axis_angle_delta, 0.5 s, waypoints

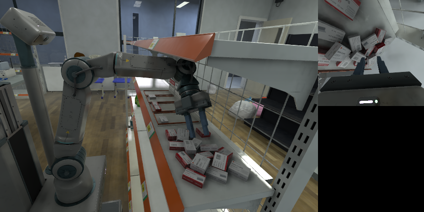R 516 -190 1028, 7 -64 -76, 65 -55 53, 35. Base. Camera 290 -561 1280, 22 90 -38, 98 -21 5

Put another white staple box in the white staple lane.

position: 3.1 0.5 -0.8; rotation: 0.25 -0.76 -0.60 56.3
base: 0.0 0.0 0.0
